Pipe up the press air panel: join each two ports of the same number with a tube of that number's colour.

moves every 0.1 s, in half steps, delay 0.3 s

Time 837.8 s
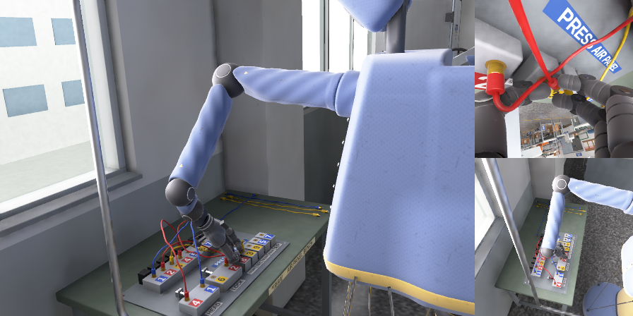C516 R492684583552579533483472594004t500484658i515514660m485507660e495534609

Rt500521487i500483491m500486490
Rt500522486i500481490m500486491
Ri500480490
Rt500519487
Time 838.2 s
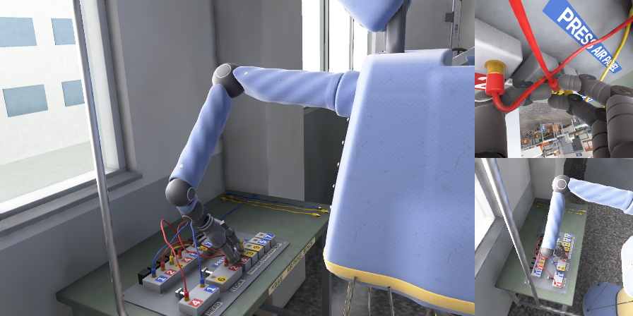C516 R493684583552579533483471594000t500488657i515514659m485500656e495534609

Ri500479489m500489493
hold
hold
hold
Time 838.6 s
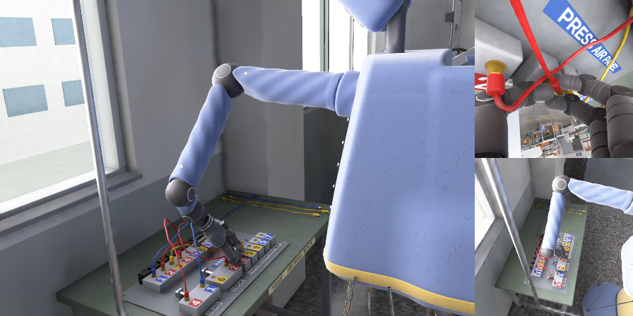C516 R493684583552579533483471594000t500489657i515514659m485498656e495534609

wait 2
Rt500517488i500481490m500492494
Rt500507495i500490496m500504500
Rt500495500i500501499m500516503
Rt500490502i500505501m500520504
Rt500490502i500505501
Rt500491503i500505502
Rt500492503i500502501
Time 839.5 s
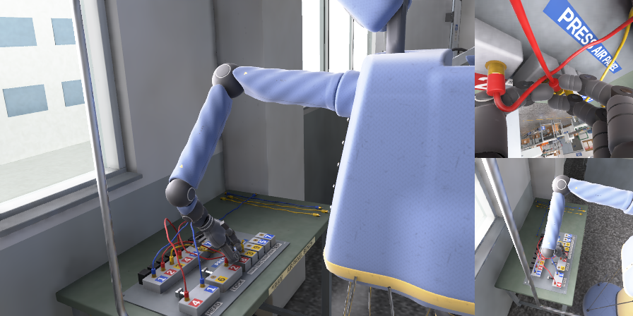C516 R493684583552579533483471594005t500486656i515516659m485510658e495534609

Rt500493502m500502500
Rt500494502i500499499
Rt500495502
R504500499t500496503i500499500
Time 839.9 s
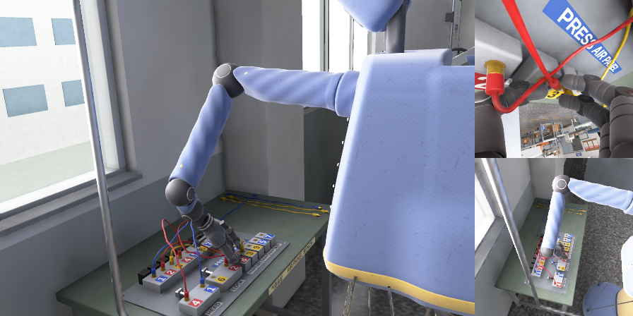C516 R492684583552579533483472595018t500479658i515520661m485519660e496534609

R504498499
R504498499t500498503
R504502499
R504504499t500499502
Rt500499502
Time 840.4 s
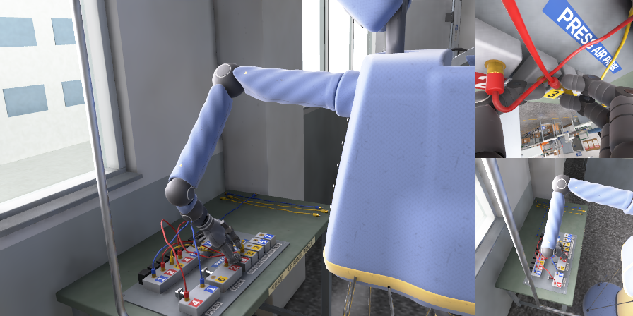C516 R492684583552579533483472595020t500477659i515519660m485519660e496534609

R504504501t500500502
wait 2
R503500501t500500502
R503496501
R503496501
Rt500501500
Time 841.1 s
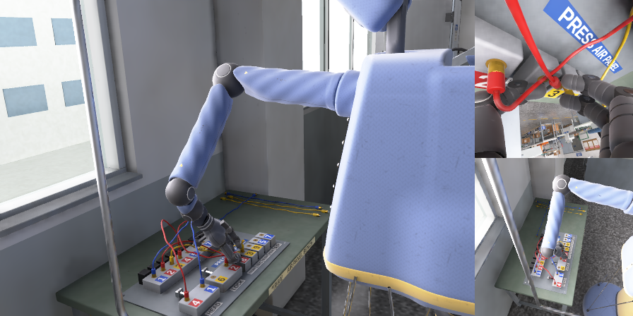C516 R493684583552579532483472595018t500478659i515519660m485519660e496534610

R501502497
R503506497t500501499
Rt500501499
R502504499
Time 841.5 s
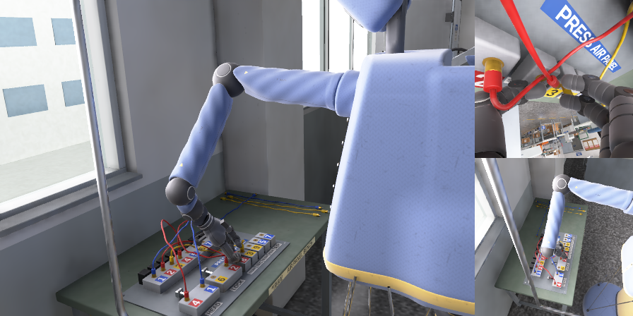C516 R493684583552579533483472594018t500479660i515519660m485519660e496534609

Rm500500501
hold
Rt500504500i500495500m500497501
Rt500505500m500495500
Ri500495500m500495500
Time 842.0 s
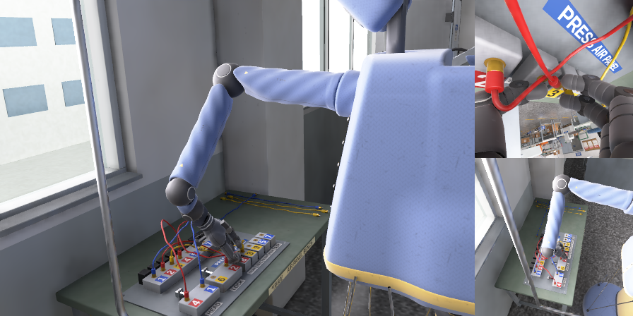C516 R493684583552579533483472595016t500480659i515519660m485519660e496534610

Rt500504500i500494500m500495500
Rt500503500m500495500
Rt500504500i500499500m500495500
Rt500499500m500495500
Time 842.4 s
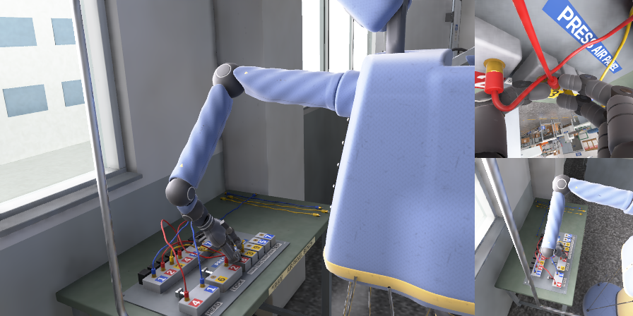C516 R493684583552579533483472594007t500485659i515515660m485514660e496534609

Rm500495500
Rm500495500
Rm500495500
Rt500509496i500493497m500495496
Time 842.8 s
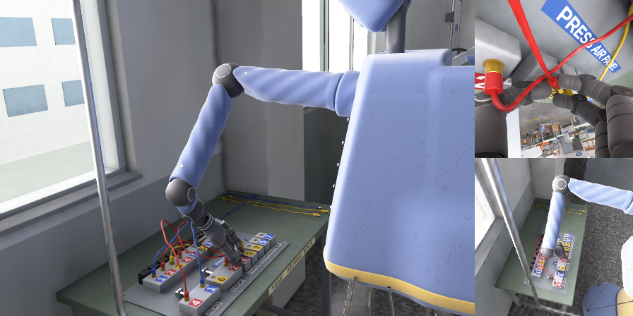C516 R493684583552579533483471594003t500485659i515514660m485508660e496534609

Rt500517490i500486493m500489492
Rt500523485i500480489m500485489
hold
Rt500521485
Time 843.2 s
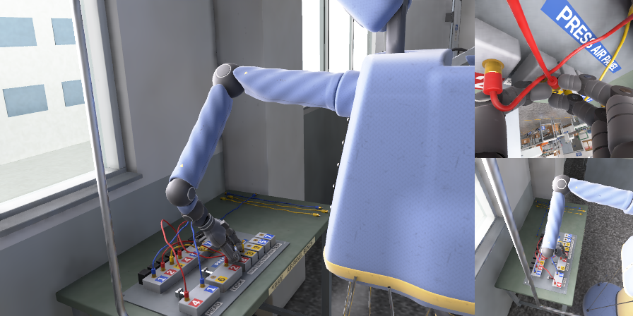C516 R493684583552579533483471594000t500488658i515515660m485501657e496534609

Ri500478488m500489492
Rt500521484
R502498499498502501500t500520486i500479489m500490493
R506484498495502506500t500517488i500481491m500492495
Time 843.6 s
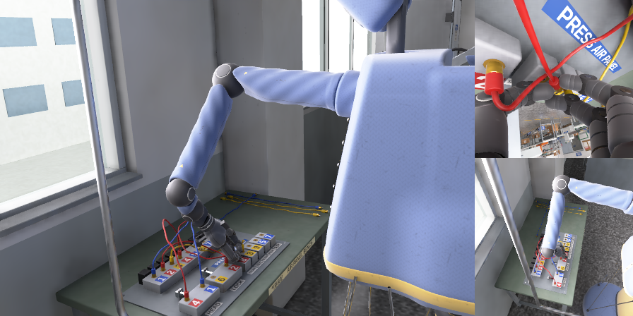C516 R493684583552579534483471594000t500489658i515515660m485499657e495534609

R513464496495504510500t500516490i500483492m500494496
R524442495492516515500t500514491i500484492
R532430496491528518500t500511493i500486494m500497498
R533424498489536520500t500510493i500487494m500498498
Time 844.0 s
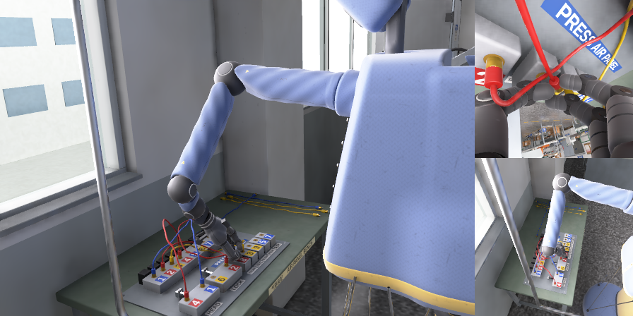C516 R494681583549582531485473595000t500489658i515515661m485499657e499530614

R527420498490542522500t500511493m500497498e614448597
R518414503491546524500i500487494m500496497e628448596
R506412505492548528500e634458588
R485410513495548531500e632458574
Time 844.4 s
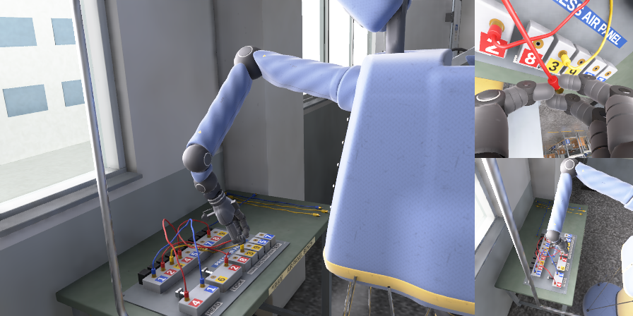C516 R500665583540591514514479597000t500489658i515514661m485500657e521517634

R463408522499544532500i500488494m500496498
R441410527501538529500t500509494i500489494m500497498
R427418529503532529500t500508495i500490495m500498499
R416428532504530528500t500509495i500489495
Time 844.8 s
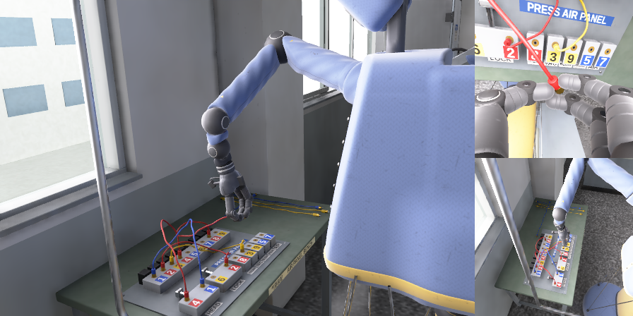C516 R496646586519598500550490586000t500489658i515514661m485500657e549507650

R410436532506528527500t500510494i500488494m500497498e528478504
R399452533506524525500m500496498e505484496
R394470531507520521500t500510493e486500496
R390490530506516519500e468514491
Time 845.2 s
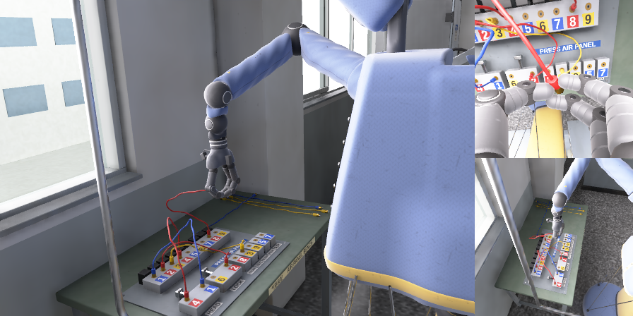C516 R478629594498600500570501571000t500489659i515514661m485500658e560501653

R389506526503512518500e459520488
R389514526503510516500e452526486
R387518527505510515500e447530483
R390524524505510515500e444534482
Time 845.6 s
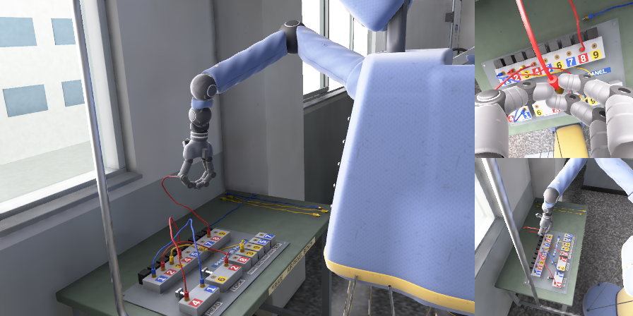C516 R453626601484599504578510562000t500489659i515514661m485500658e553501650

R394530522505510515500e443538480
R408552520504508513500
R427578514504506511500
R456598507
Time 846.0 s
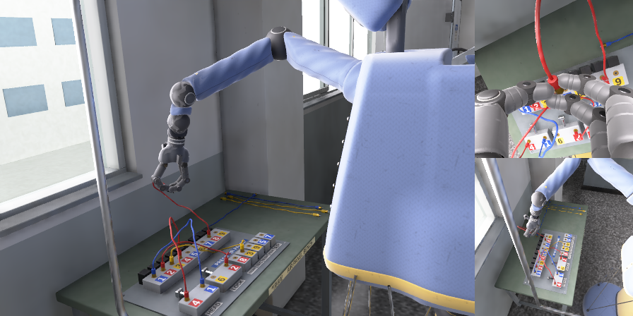C516 R427632607475597507582517555000t500489659i515514661m485500658e540507645

R482610503504502505500e468574497
R499612496e475574499
R512608490e482572502
R530596480e494562506
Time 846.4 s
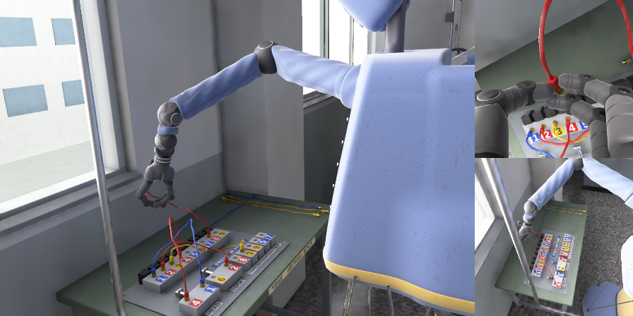C516 R416652610471595510583520552000t500489659i515514661m485500658e530521643

R544576472e503548510
R542552474t500509494i500489494m500498498e507536510
R535534479t500506497i500492496m500500499e507528508
R519516486t500504497m500501500e503512503
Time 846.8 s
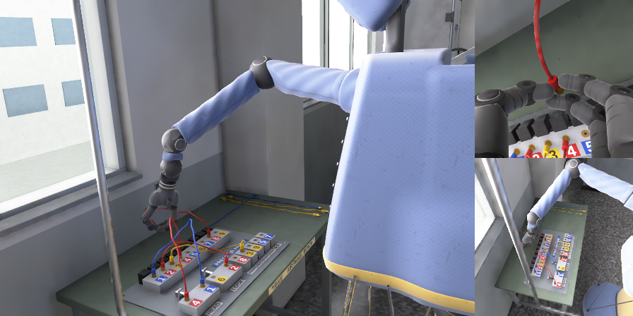C516 R421673607470595510583520553000t500489659i515514661m485500658e528533644

hold
hold
Rt500505497i500493497
hold
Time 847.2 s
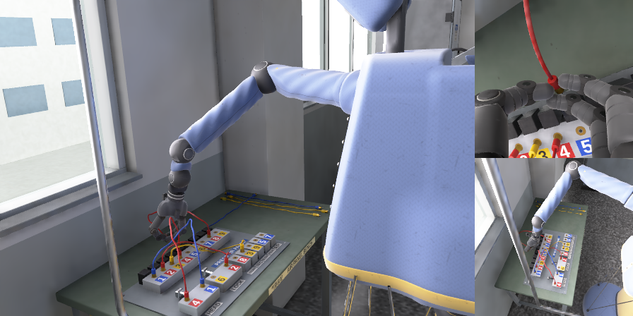C516 R425678604470595510582521553000t500489659i515514661m485501658e529536645

R505500496
R516514491
R526526483500498500500
R522520485
R515510489
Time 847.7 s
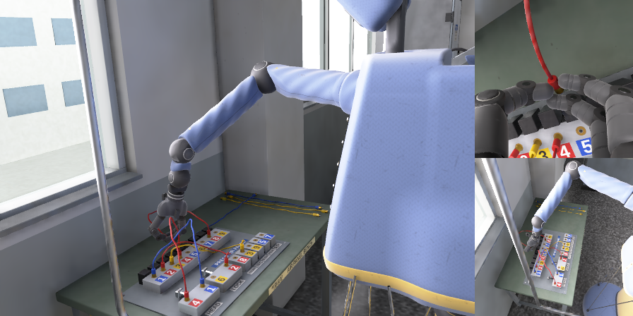C516 R426678604470595510582520553000t500488659i515514661m485501658e529537645

R508502493
R506500494
R508498493
R508496493
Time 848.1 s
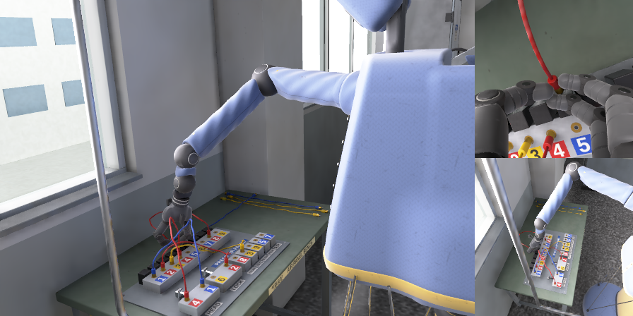C516 R430683602470595510582520553000t500488659i515514661m485501658e530539646

R510496493t500506497i500492496
R512498490t500507496m500498500
R513498488t500508495i500491495m500498499
R512494490t500509494i500489495m500497499
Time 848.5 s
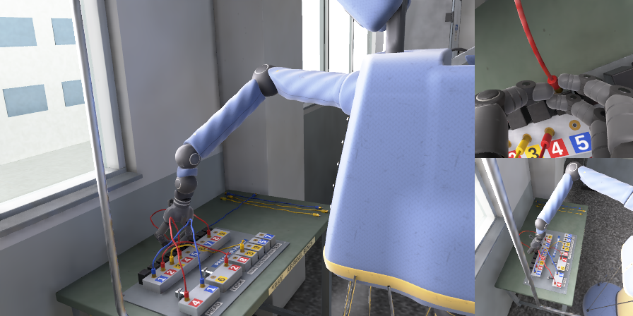C516 R431683601470595510582521553000t500488659i515514661m485501658e531538646

R508492493t500510493i500488494m500497498
R508494493t500511492i500487493m500496497
hold
R505496496
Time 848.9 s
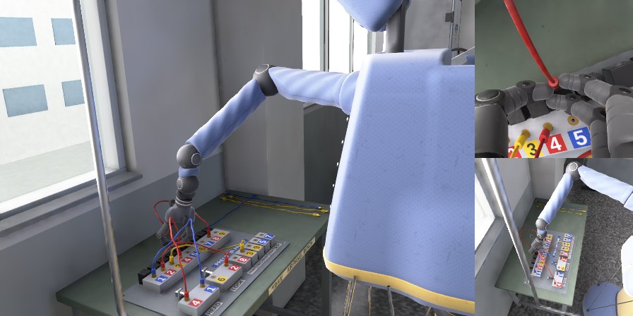C516 R433682600470595510582521554000t500488659i515515662m485500658e531538647

hold
hold
hold
hold
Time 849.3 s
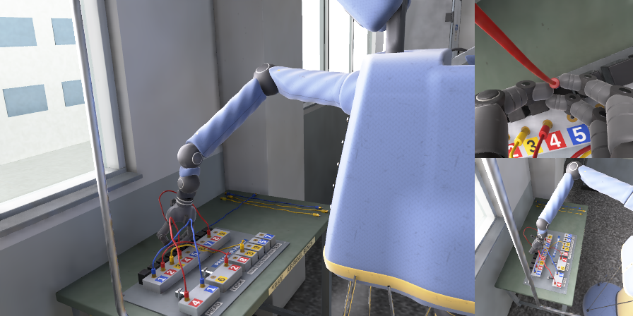C516 R433682599470595510582521554000t500488659i515516662m485499657e532538647

hold
hold
hold
Rt500517488i500481489m500492494
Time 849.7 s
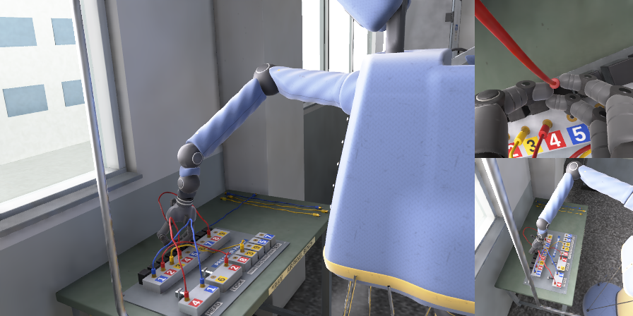C516 R433682599470595510582521553000t500488659i515516662m485499657e532538647

Rt500522483i500477485m500488491
Ri500476485m500488491
Rt500523483m500488491
hold
Rm500488491
